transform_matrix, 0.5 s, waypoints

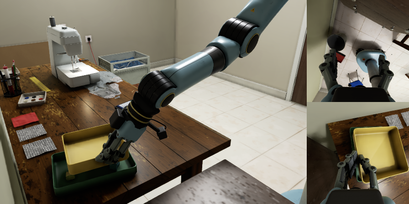R 636 -551 82, 34 -50 -80, -64 -75 20, 3. L 501 241 62, 0 0 -100, 0 -100 0, 104. Camera 989 -155 470, -75 -51 -42, -55 83 -2
right matrix: 0.693 -0.637 0.337 0.636 -0.443 -0.745 -0.498 -0.551 0.569 0.196 -0.799 0.082; gripper: 0.003
left matrix: 1.000 -0.001 0.000 0.501 -0.001 -1.000 0.001 0.241 0.000 -0.001 -1.000 0.062; gripper: 0.104

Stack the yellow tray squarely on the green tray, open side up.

right matrix: 0.693 -0.636 0.340 0.643 -0.440 -0.746 -0.499 -0.552 0.571 0.197 -0.797 0.077; gripper: 0.000
left matrix: 1.000 -0.001 -0.001 0.500 -0.001 -1.000 0.000 0.241 -0.001 0.000 -1.000 0.062
